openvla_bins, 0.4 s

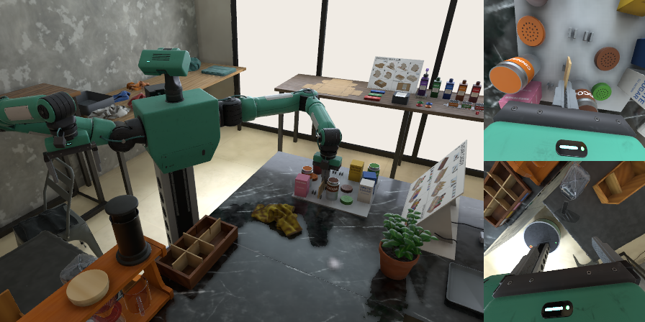R -495 35 1005, 3 87 49, -87 26 -41, 110. L 362 84 1454, 2 87 49, 87 23 -44, 3. Base. Camera 863, -3 -87 -49

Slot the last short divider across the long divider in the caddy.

128 128 128 128 128 128 255 98 93 89 129 150 139 0 128 128 128
